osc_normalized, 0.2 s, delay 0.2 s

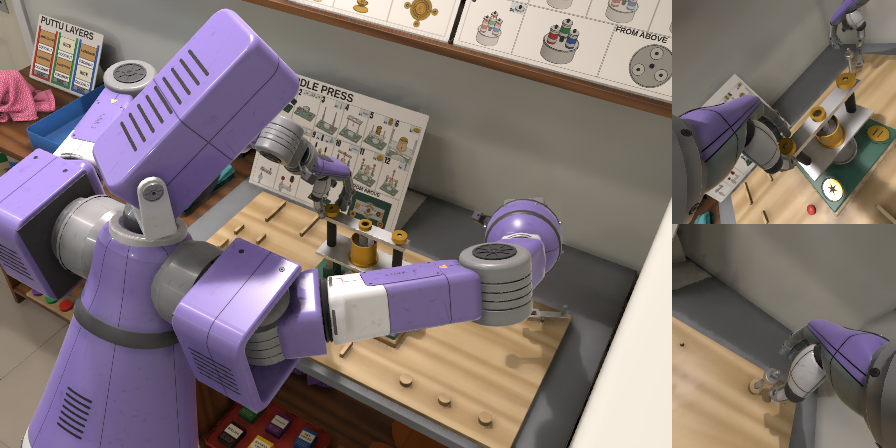R 626 -380 146, 0 0 -100, 100 0 0, 52, tips 15 14 124, 24 80 125, 6 80 125, -10 40 66. L 487 -29 230, -1 -1 -100, -94 34 1, 30, tips 15 -24 124, 24 -69 125, 6 -69 125, -10 -40 64. Base. Camera -414 -585 1100, 65 39 -65, 52 -85 1

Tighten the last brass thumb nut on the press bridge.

[0.000, 0.000, 0.000, 0.000, 0.000, 0.000, -0.08, 0.000, 0.000, 0.000, 0.000, 0.000, 0.000, 0.000, 0.000, 0.000, 0.000, 0.000, 0.000, -0.004, 0.002, 0.002, 0.001, 0.003, 0.641, 0.37, 0.000, 0.000, 0.000, 0.000, 0.000, 0.000, 0.000, 0.000, 0.000, 0.000, 0.000, 0.000, 0.000, 0.000, 0.000]
